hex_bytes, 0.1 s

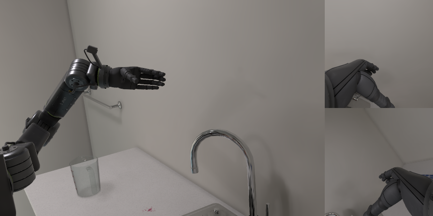R -88 357 516, 50 14 86, 87 -6 -50, 81, tips 13 -10 103, 18 89 104, 3 90 105, -11 90 102, -24 88 86. L -55 179 1010, 71 15 -69, -68 -8 -73, 81, tips 13 10 103, 18 -89 104, 3 -89 105, -11 -90 102, -24 -88 86. Camera 733, -3 25 97, 99 11 0

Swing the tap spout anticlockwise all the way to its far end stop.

80080080080080080000080080080080080080080080080080080080080080080078B78780985073F829000800800800800800800800800800800800800800800800
